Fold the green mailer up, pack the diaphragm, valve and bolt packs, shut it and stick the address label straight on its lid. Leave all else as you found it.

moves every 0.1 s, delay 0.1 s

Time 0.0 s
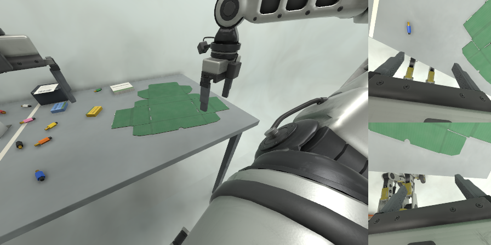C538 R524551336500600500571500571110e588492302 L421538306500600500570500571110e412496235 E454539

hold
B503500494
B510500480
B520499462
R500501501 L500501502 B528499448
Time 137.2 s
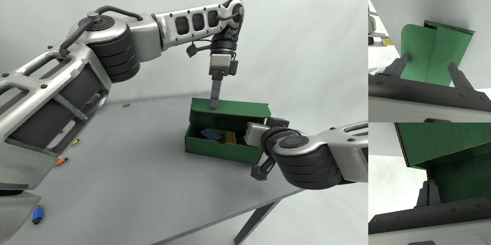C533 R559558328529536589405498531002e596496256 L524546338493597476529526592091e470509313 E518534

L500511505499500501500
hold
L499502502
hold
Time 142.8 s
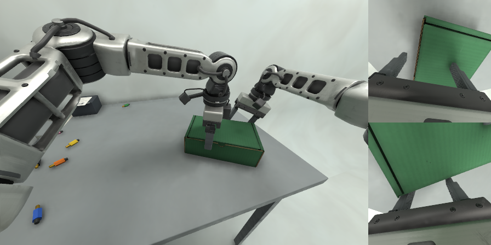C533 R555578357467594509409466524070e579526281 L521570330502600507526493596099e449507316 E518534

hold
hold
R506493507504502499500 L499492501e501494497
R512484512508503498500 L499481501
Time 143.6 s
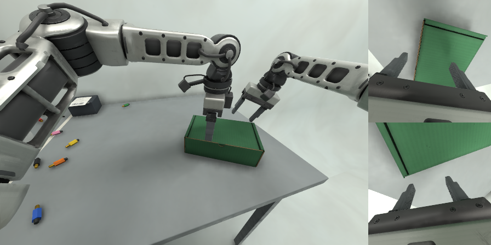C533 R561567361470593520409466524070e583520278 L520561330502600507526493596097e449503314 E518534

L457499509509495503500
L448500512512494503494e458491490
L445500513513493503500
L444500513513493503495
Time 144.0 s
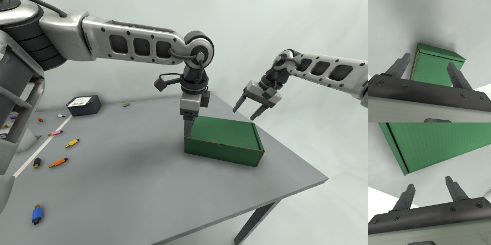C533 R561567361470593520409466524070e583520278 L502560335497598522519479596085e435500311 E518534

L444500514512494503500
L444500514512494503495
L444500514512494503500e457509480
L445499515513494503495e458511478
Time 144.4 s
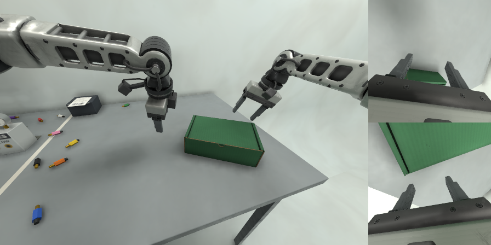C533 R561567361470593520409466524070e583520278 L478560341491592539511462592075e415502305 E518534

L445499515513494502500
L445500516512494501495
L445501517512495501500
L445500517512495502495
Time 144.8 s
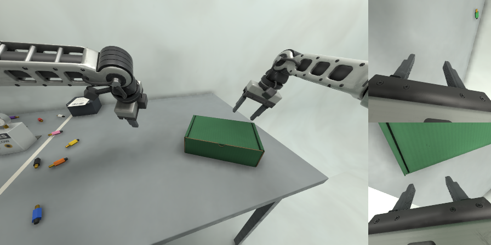C533 R561567361470593520409466524070e583520278 L454560348486583554504446584065e396510295 E518534

L445500517513495501500
L445501517513495501496
L445502518512495501500
L446502519512495500495
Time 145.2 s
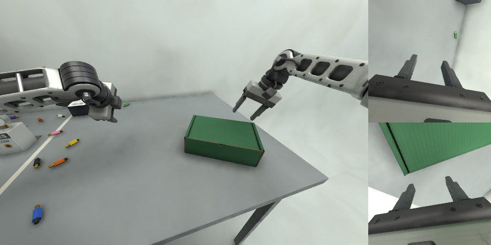C533 R561567361470593520409466524070e583520278 L428560356480570568499430572056e379531279 E518534

L446502520512496500500
L446503520512496500496
L446503520512496500500
L446504520512497500495
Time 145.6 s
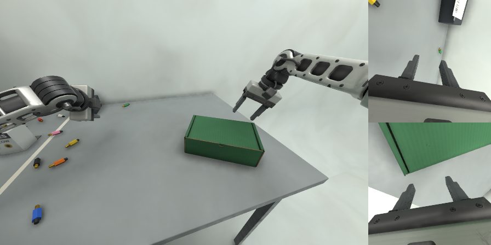C533 R561567361470593520409466524070e583520278 L405561365476558578495419558047e375545266 E518534

L446504521512497500500
L447504521512497499496e500516485
L448504522512497499500e501514491
L449504522512498499500
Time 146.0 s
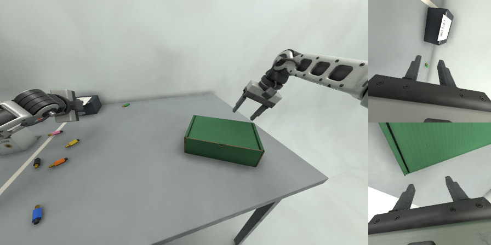C533 R561567361470593520409466524070e583520278 L382563374473544586492410543038e375551259 E518534

L456504519510499499500
L467503515508499499500
L483500509
L495499503501500500497
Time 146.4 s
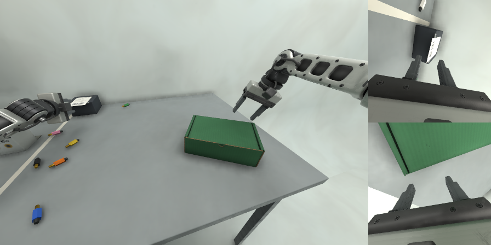C533 R561567361470593520409466524070e583520278 L368565380472534590490406533038e375551259 E518534

L500499500500500500500
hold
hold
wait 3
L501500501
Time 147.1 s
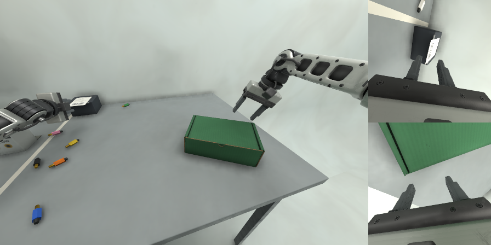C533 R561567361470593520409466524070e583520278 L368564380472534590490406533035e375551260 E518534

hold
hold
hold
L495505512500501500500
L491509523500502500500e500477519
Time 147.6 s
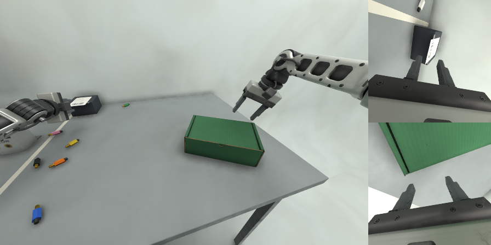C533 R561567361470593520409466524070e583520278 L368564381472534590490406533035e375551260 E518534

L491509525500502500500e502475523
L495508520e503480520
L495505517e504484519
L495508516e505487518
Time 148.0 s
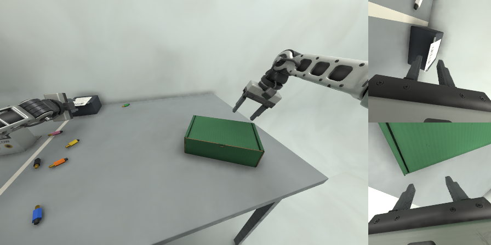C533 R561567361470593520409466524070e583520278 L364569391474534590491406533035e376541271 E518534

L497504511
hold
hold
L500500499500500500465
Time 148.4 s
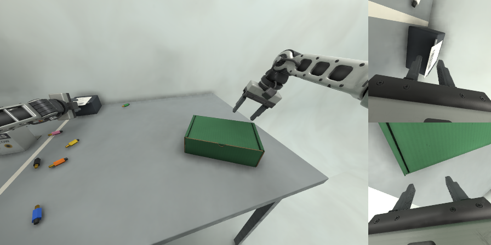C533 R561567361470593520409466524070e583520278 L363570394474534590491406533035e377539274 E518534

L500500500
hold
hold
hold
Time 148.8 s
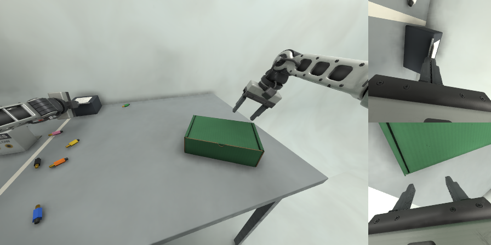C533 R561567361470593520409466524070e583520278 L363568395474533591491405531000e377539274 E518534

hold
L501507499
L502503495
L504497490
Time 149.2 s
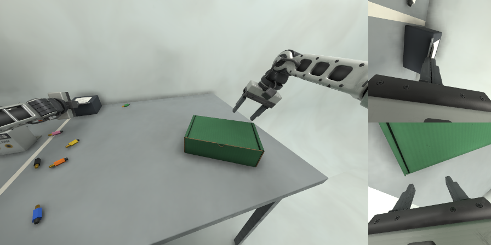C533 R561567361470593520409466524070e583520278 L363568395474532591491405531000e377539273 E518534

L506491483e494507483
L505486481e494505481
L505487481e495506479
L506485480e496510479
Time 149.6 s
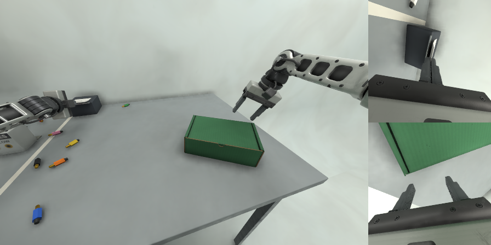C533 R561567361470593520409466524070e583520278 L365564388474534590491406533000e374542265 E518534

L507481477
L508478474
L508477474
L507478476
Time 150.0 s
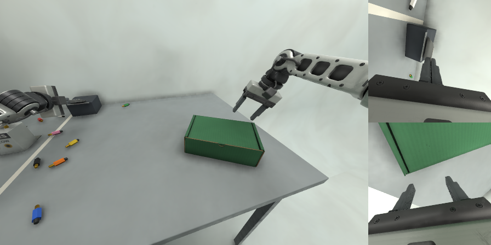C533 R561567361470593520409466524070e583520278 L368555377474534590491406533000e373546256 E518534

L504486485
hold
hold
hold
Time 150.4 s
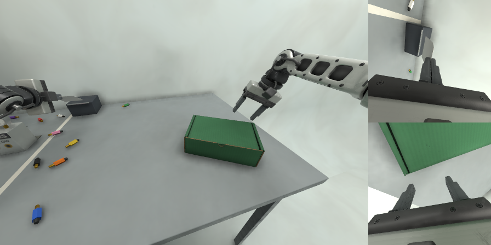C533 R561567361470593520409466524070e583520278 L370550372474534590491406533000e373547253 E518534

R498496500502492496494 L514495497500501500500
R496493499503483493485 L530489494499503500500
R494489497504475490500 L544484492499504500500e500501503
R493489497504470488490 L552483490499505499500e501500508
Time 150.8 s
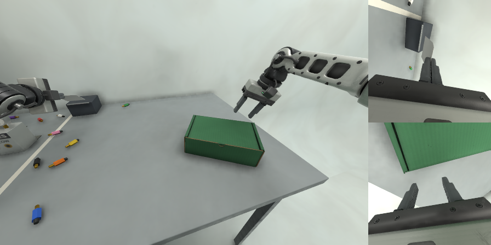C533 R560565361472594519405470512055e581519279 L376548371476535591492406534000e373547253 E518534

R492488497504467488500 L556483489499505499500e501496512
R492489496503467488491 L557484489498505500500e500492515
R494491495502467489500 L558485489499506500500e501490518
R494493493501466489491 L558486489499506500500e503488523
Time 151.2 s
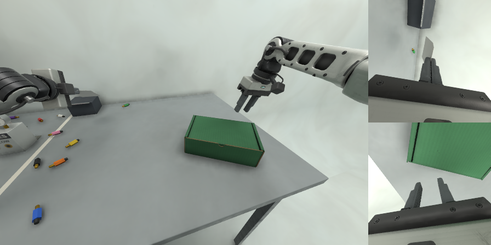C533 R557560359483598513409489461036e572516281 L402540365483537592494407536000e374544259 E518534

R495493489500465490500 L558488489499506500500
R497493485500466491490 L559490489499506500500
R499495480499466491500 L559493488499506499500
R501496477498466491495e515485490 L559494488499506500500
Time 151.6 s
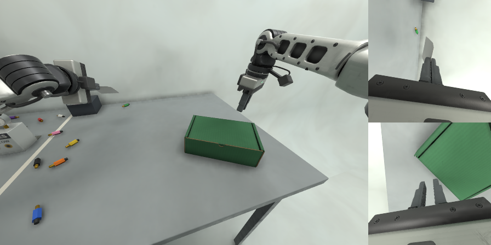C533 R555557355491599507434500425017e572514280 L423536361490538592497407537000e375539268 E518534

R501496478497471493500 L559496488499506500500
R501497482497478496500 L559497489500506500500
R501499489498488498500 L560499489500506500500
L560501488500506500500e532471540
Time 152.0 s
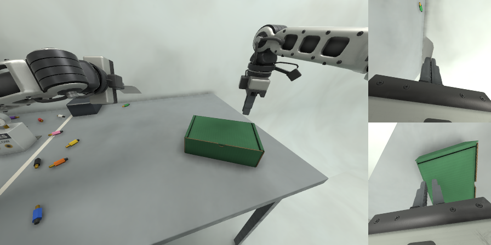C533 R555556346500600502471502404012e578509277 L449534356498538592500408538000e382529284 E518534

L559503488500506499500e538472538
R499500500500500500500 L559503488501506499500e542474536
L559505489501506500500
L559507489500506500500
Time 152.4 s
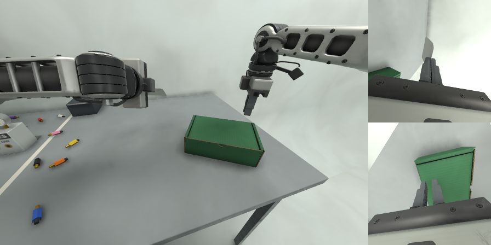C533 R555556345501600502474502403012e578508276 L474535350507538592502407538000e398517301 E518534

L559509488500506500500
L559509488501506500500
L559511488501506500500e558492519
L558513488501506500500e558496514
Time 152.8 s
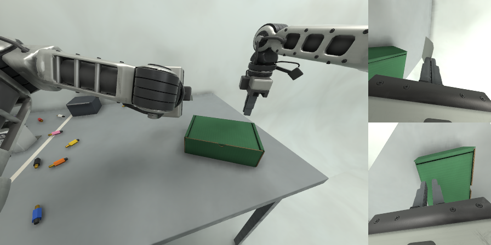C533 R555556345501600502474502403012e578508276 L499538345514537592506407537000e422512313 E518534

L557514488502506500500e557501510
L556515489502506499500e555505506
L548513490501505499500
L536511492501504500500
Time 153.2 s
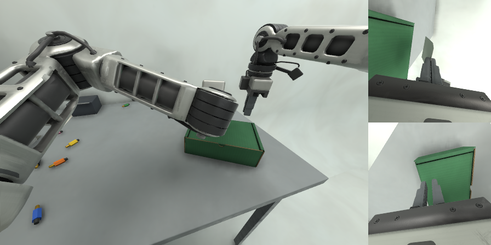C533 R555556345501600502474502403012e578508276 L524544340522535591508406534000e447511317 E518534

L520507496
hold
hold
hold
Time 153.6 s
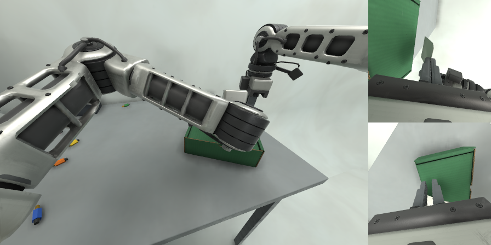C533 R555556345501600502474502403012e578508276 L534548338524534591509406533000e456513317 E518534

hold
L500507499e503496498
L500514497e506494497
L500517496e507498498
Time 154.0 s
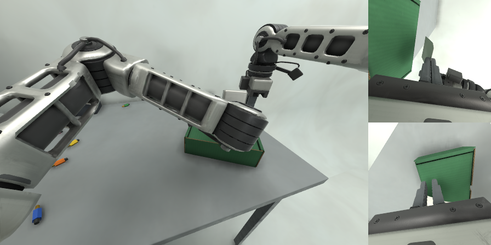C533 R555556345501600502474502403012e578508276 L534550337525534591509406533000e457512317 E518534

L500516495e508497497
L499516494e510495496
R497501501 L498515493e509497497
R482504505 L498516492e510497497
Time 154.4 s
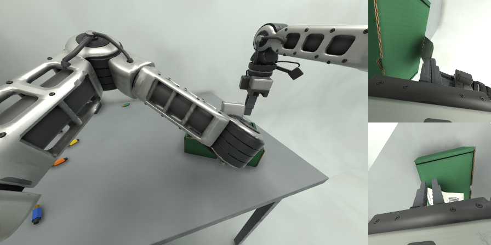C533 R555556345501600502474502403012e578508276 L533555336525534591509406533000e460510316 E518534

R466508509 L498516492e511496496
R461513509 L498515492e511499497
R467519508 L498515493e508504499
R478523506 L499510496
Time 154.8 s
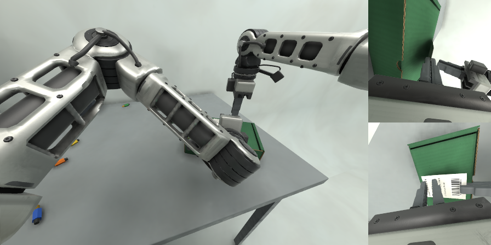C533 R542560348501600501474502403012e567512281 L532563332525534591509406533000e465510315 E518534

R488523503
R496521501
R499517501
R500510500
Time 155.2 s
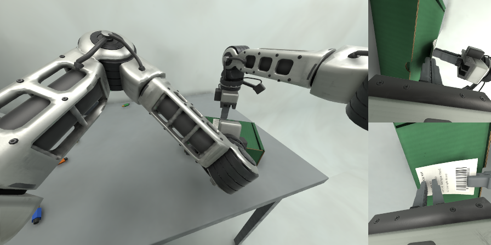C533 R537569350501600502474502403012e566515283 L532564331525534591509406533000e465510315 E518534

hold
hold
L500501500500500500514
hold
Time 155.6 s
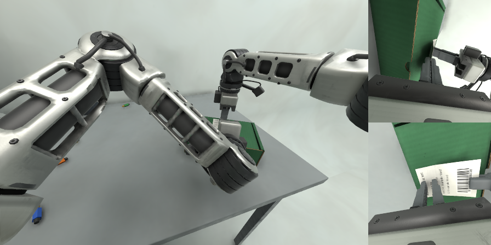C533 R537569350501600503474503403012e566515283 L532564331525534591509406533000e465510315 E518534

hold
hold
L500500499
L500499489e509493495
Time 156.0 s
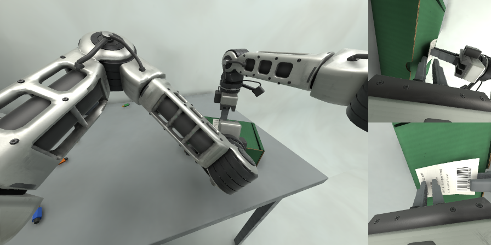C533 R537569350501600503474503403012e566515283 L532564331525534591509406533014e465511315 E518534

R500506500 L500498479e515485490
R500498499 L494496477e513480487
R499490497 L485494481499499500511e502479489
R496488486 L471490490494499501500e475479497
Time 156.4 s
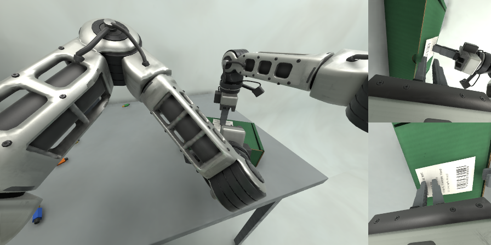C533 R537568349501600502474502403012e566514282 L530563323525534591509406533014e469503310 E518534

R494494475 L459487500489500503513e446481503
R494502478 L453486510485500504500e426485502
R496508486 L453487515484500505513
R498512494 L455488518484500504500
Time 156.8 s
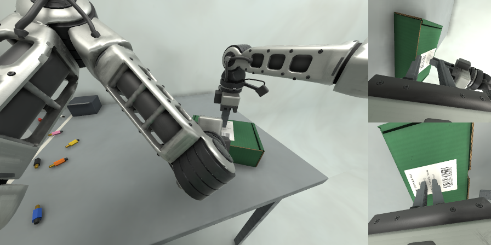C533 R535567342501600502474502403012e572511279 L516559323523547585512412545037e450498311 E518534

R500513498 L459490518485500504500
R500509500 L475493512491500502500
R500506500
R500498500 L500501502
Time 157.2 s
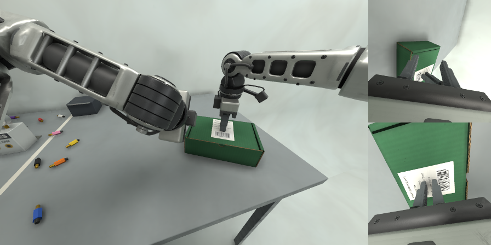C533 R535570341501600503474503403012e575511279 L500554330521564574517423562050e421500307 E518534

R499489497
R496487486
R494493475
R495503477
